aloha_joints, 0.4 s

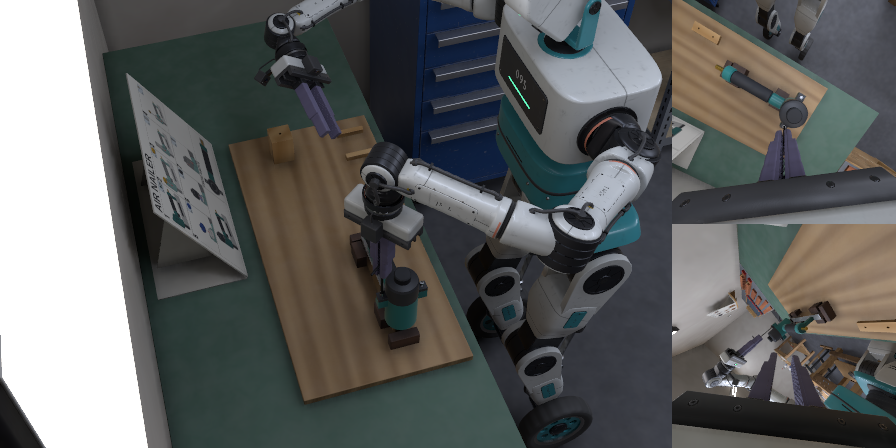R joints 87 48 -89 75 -20 72 52, 510 -99 252, -15 94 -31, -70 -32 -63, 26. L joints 112 43 -96 82 105 -101 78, 512 263 245, 0 0 -100, -62 79 0, 3. Torso joints 391. Base. Camera 817 1167 1487, -16 -63 -76, -96 27 -3
[1.947, 0.749, -1.673, 1.436, 1.825, -1.758, 1.365, 0.03, 1.513, 0.840, -1.549, 1.310, -0.356, 1.263, 0.910, 0.21, 0.391, 0.000, 0.000, 0.000]

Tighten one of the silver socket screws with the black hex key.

[1.901, 0.751, -1.612, 1.439, 1.790, -1.785, 0.477, 0.03, 1.508, 0.839, -1.549, 1.308, -0.356, 1.263, 0.906, 0.21, 0.393, 0.000, 0.000, 0.000]
